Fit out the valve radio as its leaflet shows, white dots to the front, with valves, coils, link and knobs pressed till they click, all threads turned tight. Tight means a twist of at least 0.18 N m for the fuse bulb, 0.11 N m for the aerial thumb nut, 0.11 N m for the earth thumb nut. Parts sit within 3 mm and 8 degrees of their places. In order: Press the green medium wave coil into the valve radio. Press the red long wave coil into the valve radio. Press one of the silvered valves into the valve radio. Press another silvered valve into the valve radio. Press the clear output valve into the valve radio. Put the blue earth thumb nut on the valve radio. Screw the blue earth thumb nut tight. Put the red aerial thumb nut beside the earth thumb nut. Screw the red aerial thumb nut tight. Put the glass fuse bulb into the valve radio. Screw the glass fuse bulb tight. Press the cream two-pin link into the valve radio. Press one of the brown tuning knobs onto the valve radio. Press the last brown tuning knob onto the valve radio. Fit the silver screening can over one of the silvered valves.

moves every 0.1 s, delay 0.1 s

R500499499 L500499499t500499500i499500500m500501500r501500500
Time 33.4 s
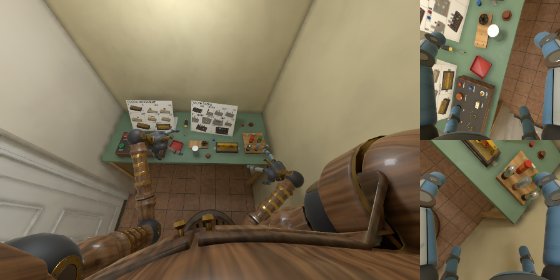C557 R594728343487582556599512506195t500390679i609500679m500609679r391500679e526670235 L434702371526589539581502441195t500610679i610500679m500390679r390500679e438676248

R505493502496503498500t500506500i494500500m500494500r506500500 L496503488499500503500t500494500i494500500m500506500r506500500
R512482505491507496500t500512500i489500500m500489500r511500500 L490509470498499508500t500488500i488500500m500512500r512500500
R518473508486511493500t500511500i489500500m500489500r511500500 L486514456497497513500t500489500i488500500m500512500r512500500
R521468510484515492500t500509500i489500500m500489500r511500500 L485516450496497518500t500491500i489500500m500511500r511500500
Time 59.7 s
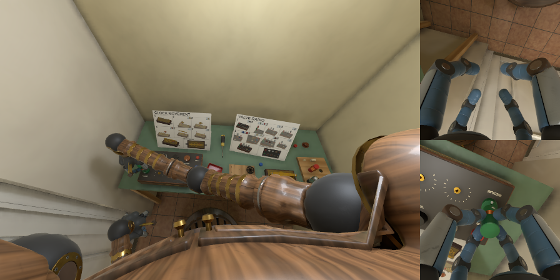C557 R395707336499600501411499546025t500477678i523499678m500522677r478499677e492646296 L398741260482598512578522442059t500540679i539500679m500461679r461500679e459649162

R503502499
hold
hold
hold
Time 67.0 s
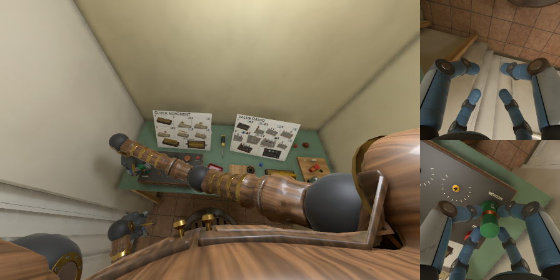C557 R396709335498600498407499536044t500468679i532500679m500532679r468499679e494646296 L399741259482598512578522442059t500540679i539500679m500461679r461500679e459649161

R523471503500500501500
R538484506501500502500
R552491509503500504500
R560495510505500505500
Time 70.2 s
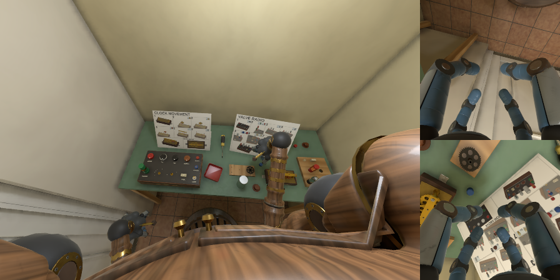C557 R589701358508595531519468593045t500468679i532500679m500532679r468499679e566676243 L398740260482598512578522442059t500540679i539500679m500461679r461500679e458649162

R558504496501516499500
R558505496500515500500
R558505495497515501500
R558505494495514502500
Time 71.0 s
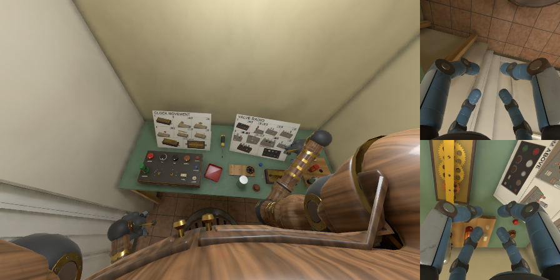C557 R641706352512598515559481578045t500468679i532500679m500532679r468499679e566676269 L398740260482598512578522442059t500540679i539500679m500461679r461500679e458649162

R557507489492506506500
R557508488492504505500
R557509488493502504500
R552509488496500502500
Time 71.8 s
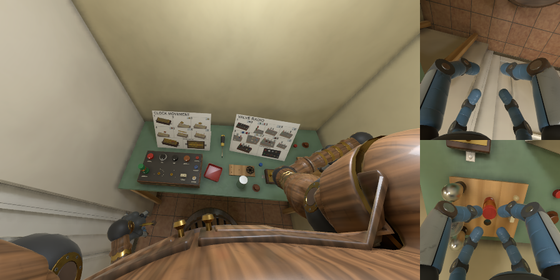C557 R682715344498600500567501575045t500468679i532500679m500532679r468499679e588663303 L397740259482598512578522442059t500540679i539500679m500461679r461500679e457649161

hold
R499499500
hold
hold
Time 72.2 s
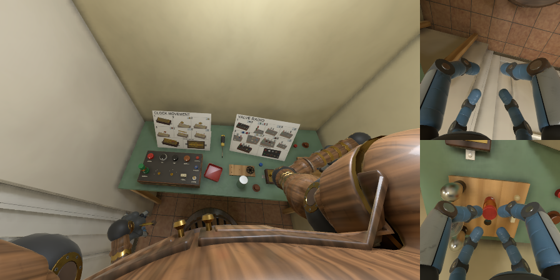C557 R683716344500600500567500575045t500468679i532500679m500532679r468499679e589663303 L398740259482598512578522442059t500540679i539500679m500461679r461500679e458649161

hold
hold
R497498499
hold
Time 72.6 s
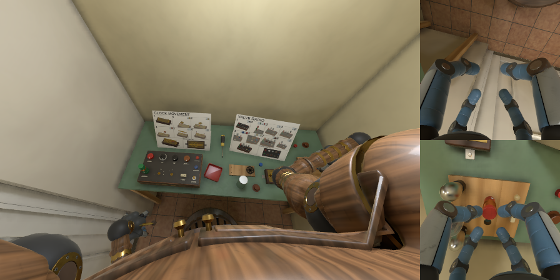C557 R682716344500600500567500575045t500468679i532500679m500532679r468499679e588663303 L398740259482598512578522442059t500540679i539500679m500461679r461500679e457649161

hold
hold
R500511498
R499523498
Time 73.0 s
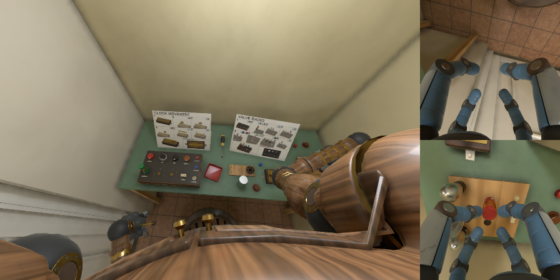C557 R682716344500600500566500575045t500468679i532500679m500532679r468499679e588663303 L398740259482598512578522442059t500540679i539500679m500461679r461500679e458649161

R499526498
R500521499
R499512499
hold
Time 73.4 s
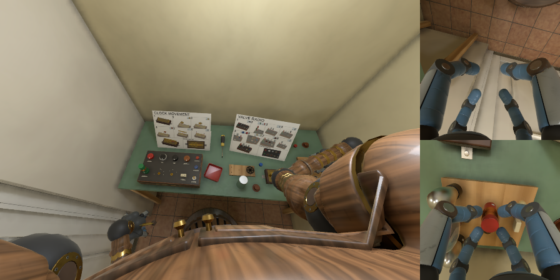C557 R682727343500600499566501575045t500468679i532500679m500532679r468499679e588664301 L398740259482598512578522442059t500540679i539500679m500461679r461500679e457649161

R499499499501500500500
hold
Rt500502500i497500500m500498500r504501500
Rt500505500i494500500m500495500r506501500
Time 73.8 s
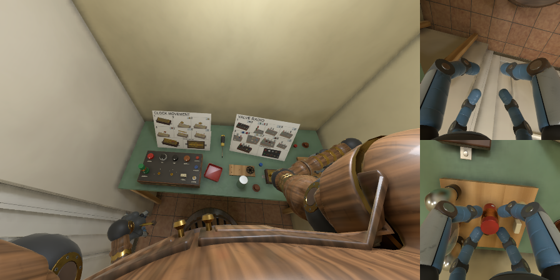C557 R682728344500600500566500575045t500468679i532500679m500532679r468499679e588664301 L398740259482598512578522442059t500540679i539500679m500461679r461500679e458649161

hold
Rt500505500i494500499m500495500r506500499
Rt500505500i494500500m500495500r506500500
Rt500505500i495500500m500495500r506500500
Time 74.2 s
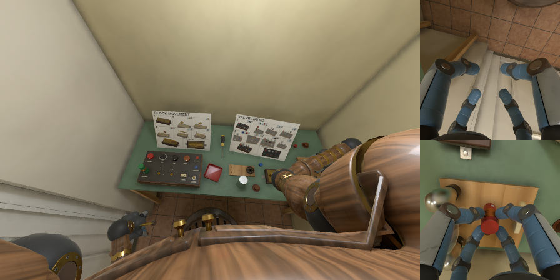C557 R682728344500600500567500575034t500474679i526500679m500527679r475500679e588664301 L398740259482598512578522442059t500540679i539500679m500461679r461500679e458649161

Rt500505500i498500500m500495500r501500500
Rt500501500i498500499m500499500r503500499
Rt500506496i489499494m500491495r512500494
Rt500512493i480499490m500482490r521500489
R499497499t500516491i475499486m500476486r526500485
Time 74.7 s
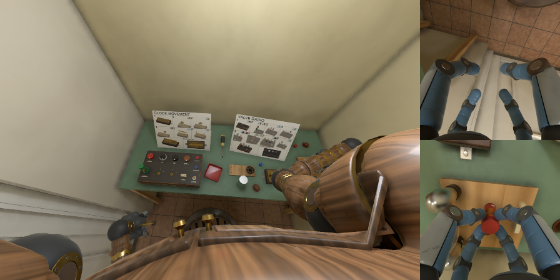C557 R682728344500600500566500575028t500476679i524500679m500524679r477500679e588664301 L398740259482598512578522442059t500540679i539500679m500461679r461500679e458649161

R499489499m500478487
R498478499
R491463500501500499500e493500504
R482453501502498498500
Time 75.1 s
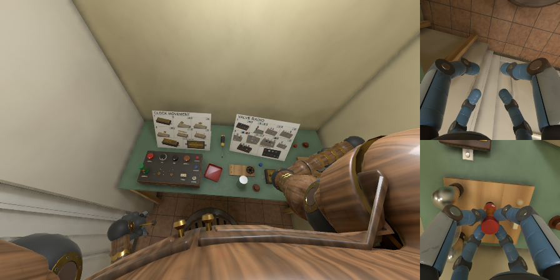C557 R681721343500600501567499575026t500477678i523500679m500523678r477500679e587664301 L397740259482598512578522442059t500540679i539500679m500461679r461500679e457649161

R467455501503496496500
R455463502504494494500
R446473503505492493500
R442481503506491493500
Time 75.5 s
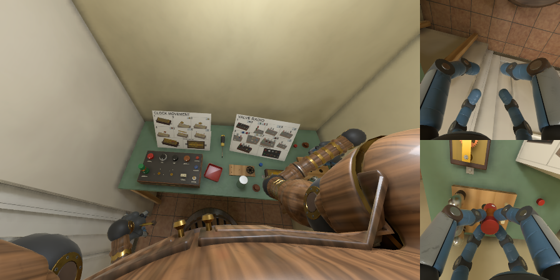C557 R666703345509599507561489579026t500477678i523500679m500523678r477500679e578669295 L398740259482598512578522442059t500540679i539500679m500461679r461500679e458649161

R441488503507490494500
R441492503507489495500
R440495503507489496500
R439497503506489497500
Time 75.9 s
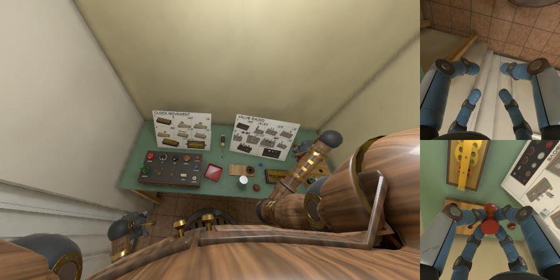C557 R641698347518597518547476585026t500477678i523500679m500523678r477500679e567676270 L398740260482598512578522442059t500540679i539500679m500461679r461500679e458649162

R439498504505488498500
R439499505504488499500
R439500505502488501500
R440500505501487503500
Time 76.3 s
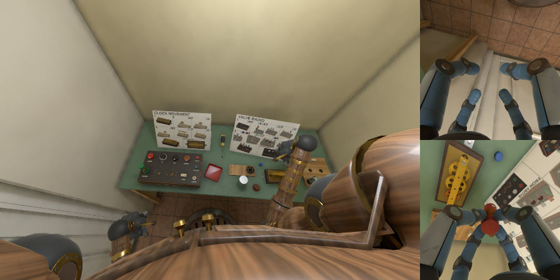C557 R615697350518595527530468590026t500477678i523500679m500523678r477500679e565677247 L398740260482598512578522442059t500540679i539500679m500461679r461500679e458649162

R441499505500487503500
R440499505500487502500
R440500505500486502500
R440499504500486503500
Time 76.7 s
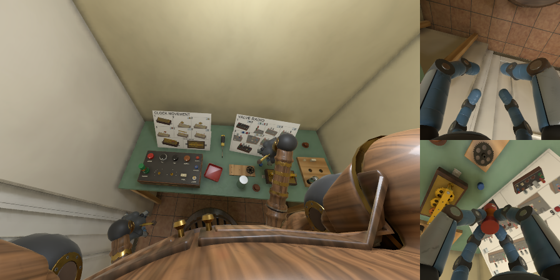C557 R588697352510595530513469594026t500477678i523500679m500523678r477500679e566676239 L398740260482598512578522442059t500540679i539500679m500461679r461500679e458649162

R440499504500486503500
R441499504500486502500
R441499504500486502500
R441498505500486502500
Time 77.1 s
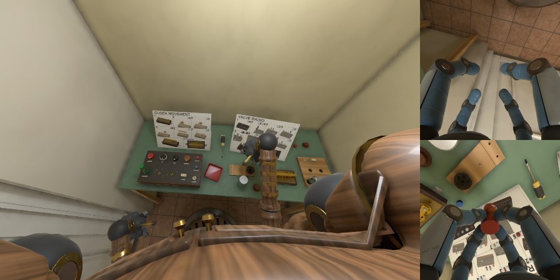C557 R562696354502595531494469595026t500477678i523500679m500523678r477500679e566676239 L398740260482598512578522442059t500540679i539500679m500461679r461500679e458649162

R441498505500486502500
R441498504500486502500
R441498504500485502500
R441498504500485502500t500516491m501479488r525499486
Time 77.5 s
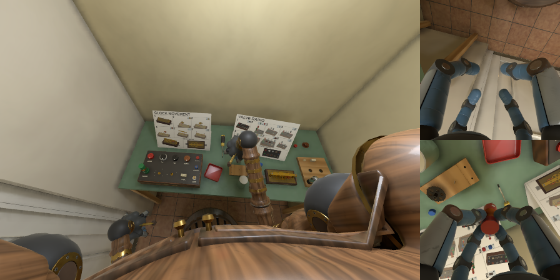C557 R536696356494595531475469592026t500477678i523500679m500523678r477500679e565676244 L398741260482598512578522442059t500540679i539500679m500461679r461500679e458649162

R441498504501486502500
R442498503501487502500
R442498503501487501500
R442498503501487501500
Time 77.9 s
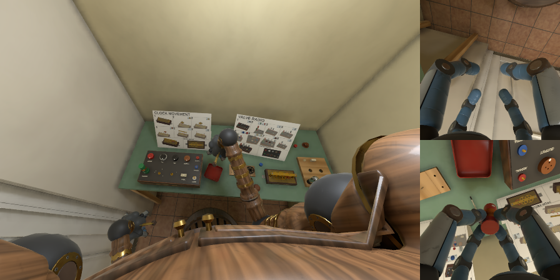C557 R509695357486595529457468584026t500477678i523500679m500523678r478500679e561677253 L398741260482598512578522442059t500540679i539500679m500461679r461500679e458649162

R442498503501487501500
R442498503501487501500
R441498503501487501500
R442498503501487501500
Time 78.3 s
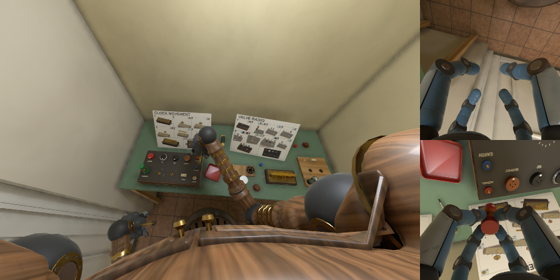C557 R483695358481594527441467574026t500477678i523500679m500523678r478500679e554677265 L398741260482598512578522442059t500540679i539500679m500461679r461500679e458649162

R442498503500488500500
R441498503498488498500
R441498503496489496500
R441498503495489494500
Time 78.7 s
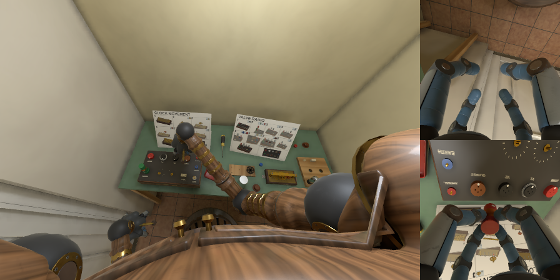C557 R456694360479595522427470562026t500477678i523500679m500523678r478500679e542674279 L398741260482598512578522442059t500540679i539500679m500461679r461500679e459649162

R441498503494489493500e452475540
R442498503493490492500
R442498503493491492500
R444498503494492493500
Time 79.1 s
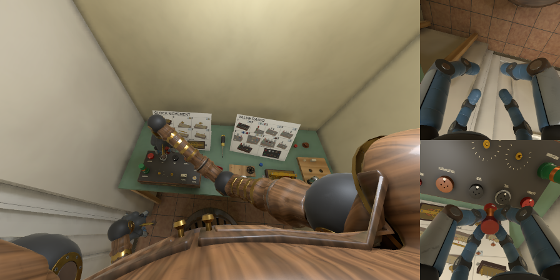C557 R430695360490599509416486552026t500477678i523500679m500523678r478500679e522663296 L398741259482598512578522442059t500540679i539500679m500461679r461500679e459649161

R448498502495492494500
R452498502496493496500
R456500502497494497500
R460502502498496499500
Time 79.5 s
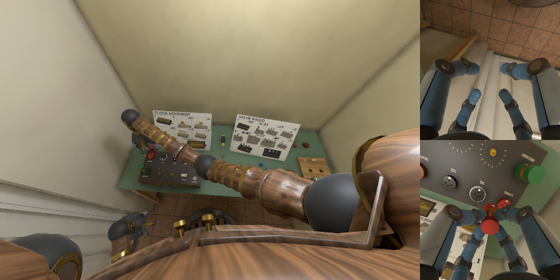C557 R408695361499600501410499543026t500477678i523500679m500523678r478500679e500644308 L399741259482598512578522442059t500540679i539500679m500461679r461500679e459649161

R470504501499498500500
R487506500500499501500
R499507500
R503506500
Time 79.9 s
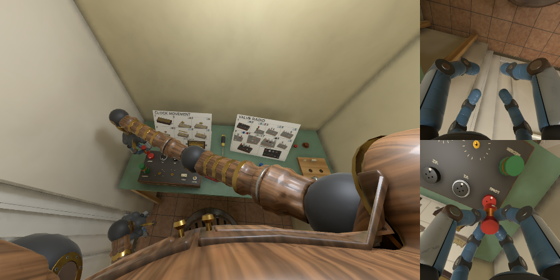C557 R398698361501600499408502539026t500477678i523500679m500523678r478500679e488631311 L399741259482598512578522442059t500540679i539500679m500461679r461500679e460649161

R503503500
hold
hold
hold
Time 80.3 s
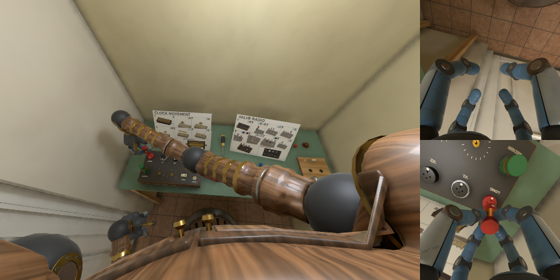C557 R397699362500600499408501540026t500477678i523500679m500523678r478500679e488632311 L399741259482598512578522442059t500540679i539500679m500461679r461500679e459649161

Ri477498487m501480489
hold
R502499499
R503499499
R503499499
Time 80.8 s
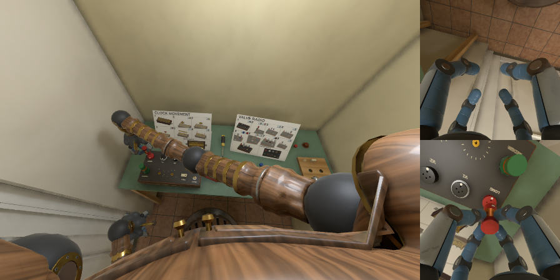C557 R398699362500600500408500540026t500477678i523500679m500523678r478500679e489632311 L399741259482598512578522442059t500540679i539500679m500461679r461500679e459649161

hold
hold
R502506500
R501513500500500499500
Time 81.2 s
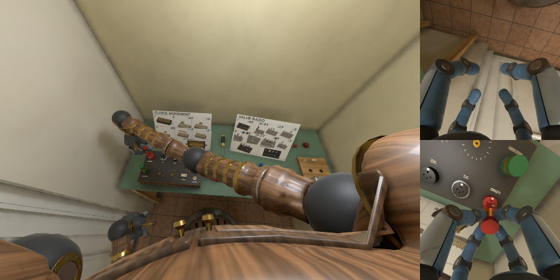C557 R398700362500600500408500540026t500477678i523500679m500523678r478500679e489633311 L399741259482598512578522442059t500540679i539500679m500461679r461500679e459649161

R501512500
R501507500
R502506499
R502506499
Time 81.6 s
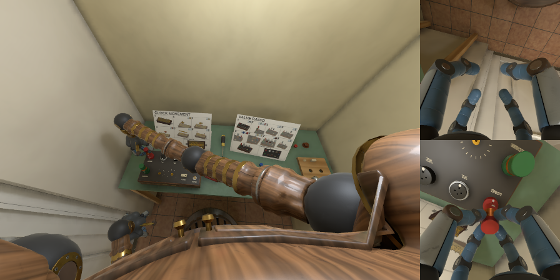C557 R398705362501600499408502540026t500477678i523500679m500523678r478500679e488631311 L399741259482598512578522442059t500540679i539500679m500461679r461500679e460649161

R502504499
hold
R501499499
hold
R501499499
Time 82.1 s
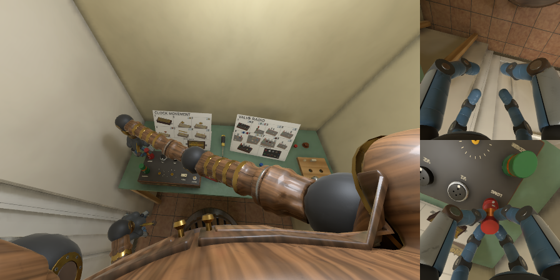C557 R398707362501600499408501540026t500477678i523500679m500523678r478500679e488632311 L399741259482598512578522442059t500540679i539500679m500461679r461500679e459649161

R501504499
R502510499
R502511499
R502512499
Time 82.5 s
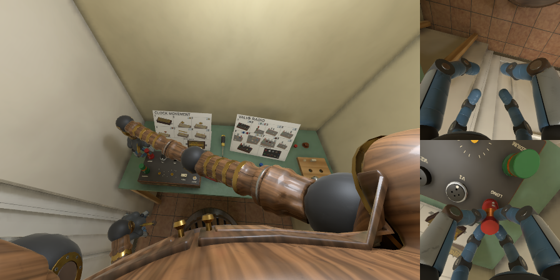C557 R398708362501600499408501540026t500477678i523500678m500523678r478500679e488631311 L399741259482598512578522442059t500540679i539500679m500461679r461500679e459649161

R502512499
Rt500515492i476500487m500479488r524500486
R502505499
R502499499
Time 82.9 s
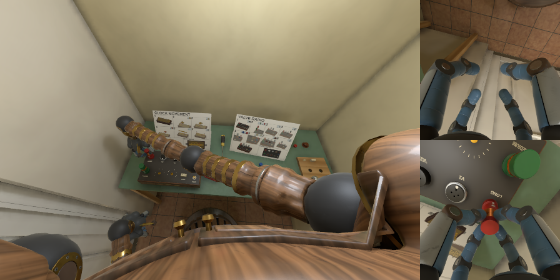C557 R397709363501600500408501540026t500477678i523500678m500522678r478500679e486630312 L398741260482598512578522442059t500540679i539500679m500461679r461500679e458649162

R502497500
R502495500
hold
hold
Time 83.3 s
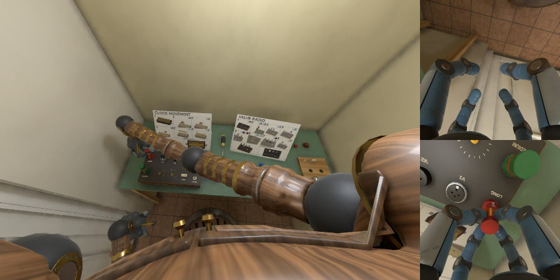C557 R398708362501600499408502540026t500477678i523500679m500522678r478500679e488631310 L399740259482598512578522442059t500540679i539500679m500461679r461500679e460649161

hold
Rt500512494i481500490m500484491r518500490
Rt500504498i493500497m500494497r506500497
Rt500499500i501500500m500501500r499500500
Rt500499500i501500500m500501500r499500500
Rt500498500i501500500m500501500r499500500
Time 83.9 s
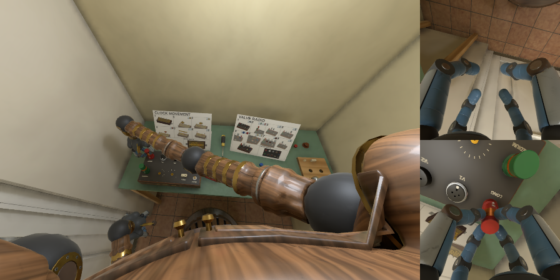C557 R398708362501600499408501540029t500475679i525500680m500524678r476500679e488632311 L399741259482598512578522442059t500540679i539500679m500461679r461500679e460649161

Rt500498499i501500499m500502499r498500499
Rt500494500i505500499m500506500r493500500
Rt500492500i510500499m500510500r490500500
hold
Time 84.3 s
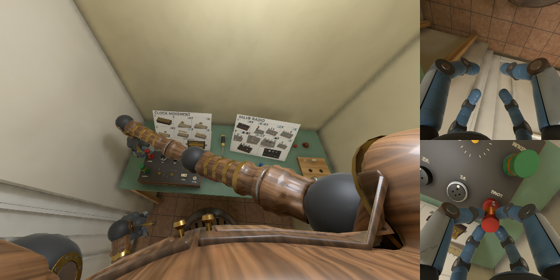C557 R398708362501600499408501540037t500471679i529500679m500528678r473500679e488631311 L399741259482598512578522442059t500540679i539500679m500461679r461500679e459649161

Rt500496500i505500500m500505501
hold
Rr499500500
R501497499
R501486499
